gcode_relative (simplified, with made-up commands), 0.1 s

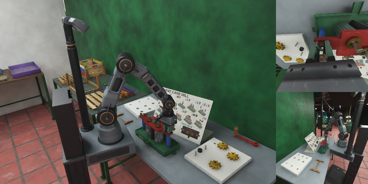R 402 -87 165, -1 0 -100, -39 92 0, 20. Base. Camera -99 -1101 918, 28 87 -40, 94 -33 -7

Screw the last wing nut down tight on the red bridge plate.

G91 G1 X0.0 Y0.0 Z0.0 A0.1 B0.0 C-6.1 S56.2
